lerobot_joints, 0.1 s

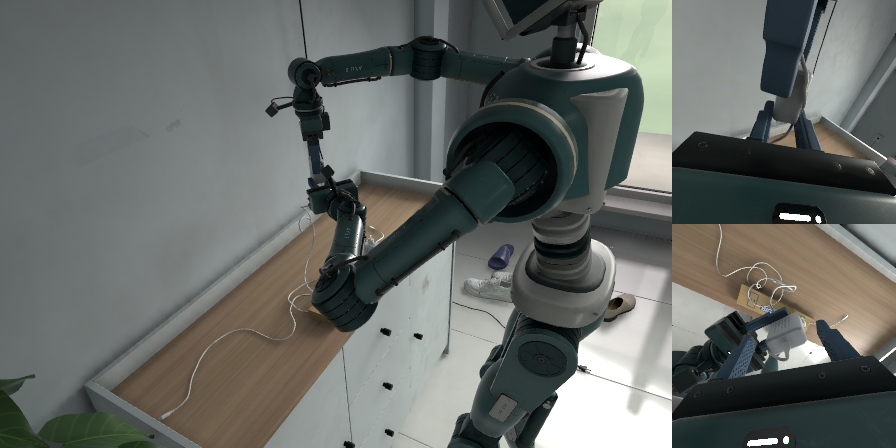R joints 100 -1 -95 54 -79 92 15, 545 27 362, 0 -1 -100, 64 -77 1, 86. L joints 44 39 -73 107 -44 -28 -82, 543 22 307, 80 -59 1, -59 -80 1, 29. Torso joints 485. Base. Camera -104 895 809, 49 -71 -50, -84 -53 -8
{"right_j1.pos": 99.6, "right_j2.pos": -1.0, "right_j3.pos": -95.3, "right_j4.pos": 53.8, "right_j5.pos": -79.2, "right_j6.pos": 91.9, "right_j7.pos": 14.6, "right_grip.pos": 78, "left_j1.pos": 44.0, "left_j2.pos": 38.6, "left_j3.pos": -73.0, "left_j4.pos": 107.4, "left_j5.pos": -43.6, "left_j6.pos": -28.0, "left_j7.pos": -82.3, "left_grip.pos": 26, "t1.pos": 484.9, "forward.pos": 0.0, "left.pos": 0.0, "turn_left.pos": 0.0}

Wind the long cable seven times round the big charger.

{"right_j1.pos": 100.1, "right_j2.pos": -0.7, "right_j3.pos": -96.2, "right_j4.pos": 54.4, "right_j5.pos": -78.3, "right_j6.pos": 91.0, "right_j7.pos": 42.7, "right_grip.pos": 78, "left_j1.pos": 44.0, "left_j2.pos": 37.4, "left_j3.pos": -73.7, "left_j4.pos": 108.3, "left_j5.pos": -41.9, "left_j6.pos": -33.4, "left_j7.pos": -84.7, "left_grip.pos": 0, "t1.pos": 485.0, "forward.pos": 0.0, "left.pos": 0.0, "turn_left.pos": 0.0}
